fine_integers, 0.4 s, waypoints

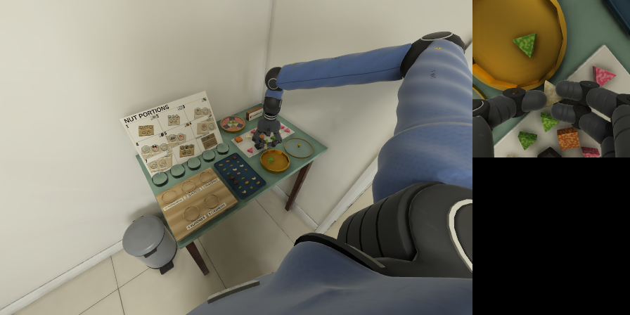R 680 -520 852, 0 0 -100, 66 76 0, 7, tips 0 -17 159, 15 14 161, -15 11 160. Base. Camera 126 -46 1539, 59 -32 -74, -47 -88 0
67965,-52042,85236,10978,29408,34,682,0,-1689,15895,1517,1425,16052,-1517,1060,15999,0,0,0

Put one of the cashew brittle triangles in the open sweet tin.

61667,-53201,84436,13787,28306,-72,0,0,-1365,15698,1517,1079,15893,-1517,926,15900,10,7,7
